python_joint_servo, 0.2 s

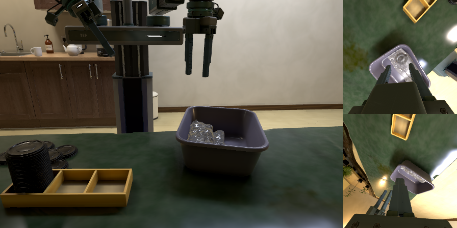R joints -5 105 91 34 -74 -101, 700 16 375, 23 56 -80, -94 -9 -33, 0. L joints 7 132 173 0 -90 -51, 752 256 327, 0 0 -100, -70 -72 0, 45. Torso joints 827. Camera 1358 133 426, -93 8 -35, 8 100 1
right.servo_j([-0.089, 0.105, 0.091, 0.591, -1.292, -1.762])
right.gripper.move(0.000)
left.servo_j([0.123, 0.132, 0.173, 0.004, -1.567, -0.896])
left.gripper.move(0.045)
torso.move(0.827)

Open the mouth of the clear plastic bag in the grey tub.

right.servo_j([-0.138, 0.102, 0.089, 0.713, -1.195, -2.110])
left.servo_j([0.149, 0.129, 0.170, 0.005, -1.569, -1.070])
